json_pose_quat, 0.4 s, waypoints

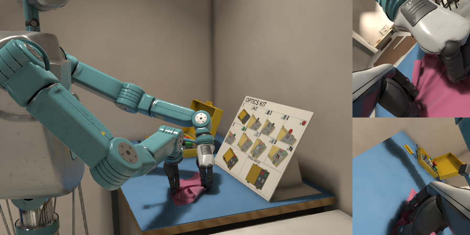R 429 52 16, 9 1 -100, 20 98 3, 25, tips 15 12 124, 21 57 127, 4 47 125. L 530 31 14, 0 -1 -100, 4 100 -1, 6, tips 16 -24 123, 21 -44 123, 5 -47 123. Base. Camera 248 -1113 480, 16 97 -19, 98 -17 -3
{"right": {"position": [0.429, 0.052, 0.016], "rotation": [0.045, 0.101, 0.994, 0.010], "gripper": 0.025, "thumb": [0.015, 0.012, 0.124], "index": [0.021, 0.057, 0.127], "middle": [0.004, 0.047, 0.125]}, "left": {"position": [0.530, 0.031, 0.014], "rotation": [0.000, -0.019, -1.000, 0.007], "gripper": 0.006, "thumb": [0.016, -0.024, 0.123], "index": [0.021, -0.044, 0.123], "middle": [0.005, -0.047, 0.123]}, "base": [0.000, 0.000, 0.000]}

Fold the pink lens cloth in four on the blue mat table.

{"right": {"position": [0.428, 0.048, 0.010], "rotation": [0.043, 0.101, 0.994, 0.002], "gripper": 0.000, "thumb": [0.017, 0.044, 0.118], "index": [0.019, 0.034, 0.119], "middle": [0.005, 0.038, 0.121]}, "left": {"position": [0.529, 0.030, 0.010], "rotation": [0.001, -0.020, -1.000, 0.011], "gripper": 0.000, "thumb": [0.018, -0.050, 0.116], "index": [0.019, -0.030, 0.116], "middle": [0.005, -0.038, 0.120]}, "base": [0.000, 0.000, -0.001]}
